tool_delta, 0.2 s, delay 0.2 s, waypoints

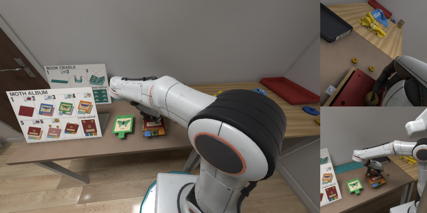R -36 517 413, -1 100 2, 100 0 10, 13, tips 24 41 155, 25 87 157, 9 64 89, -14 60 80, -31 59 72. Base. Camera 594, 0 70 71, 100 0 0

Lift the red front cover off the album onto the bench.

R506541500500500500487t501504499i501496498m500500500r500500500l501500500 B500500500
